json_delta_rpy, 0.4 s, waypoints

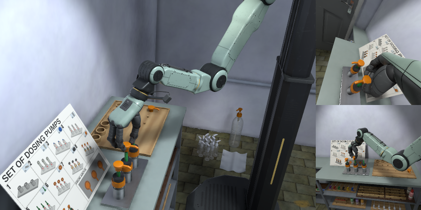R 510 537 184, 0 0 -100, 62 78 0, 26, tips 19 32 149, 31 77 150, 8 79 150, -14 52 68. Camera 267 1446 883, 13 -86 -50, -98 -17 4

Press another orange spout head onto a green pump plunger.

{"arm": {"position": {"x": 0.6, "y": -1.3, "z": -1.5}, "rotation": {"roll": -0.7, "pitch": -0.7, "yaw": -2.0}, "grip": 0.10, "thumb": {"thumb_x": 2.0, "thumb_y": 15.0, "thumb_z": -3.2}, "index": {"index_x": -1.3, "index_y": -8.4, "index_z": -2.5}, "middle": {"middle_x": -0.2, "middle_y": -6.4, "middle_z": -2.1}, "ring": {"ring_x": 0.0, "ring_y": 0.1, "ring_z": 0.0}}}
